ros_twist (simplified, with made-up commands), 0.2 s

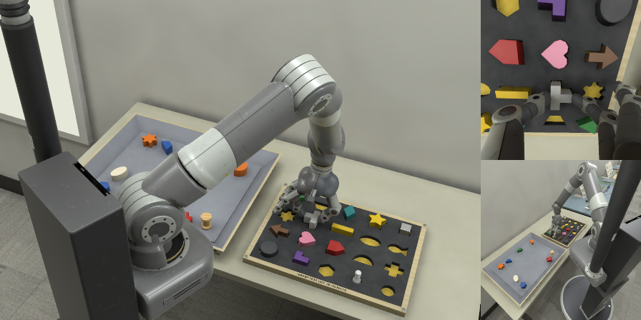R 602 15 853, -2 3 -100, -43 90 3, 36, tips 0 -30 176, 30 100 174, 0 29 178, -30 100 174. Base. Camera -369 -734 2042, 52 57 -64, 75 -66 2

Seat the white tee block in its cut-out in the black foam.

twist: {linear: {x: 0.001, y: 0.000, z: -0.028}, angular: {x: 0.00, y: 0.00, z: 0.00}}
gripper: {position: 0.021}
thumb: {thumb_x: 0.000, thumb_y: 0.000, thumb_z: 0.000}
index: {index_x: 0.000, index_y: 0.000, index_z: 0.000}
middle: {middle_x: 0.000, middle_y: 0.000, middle_z: 0.000}
ring: {ring_x: 0.000, ring_y: 0.000, ring_z: 0.000}
cmd_vel: {linear: {x: 0.000, y: 0.000}, angular: {z: 0.00}}
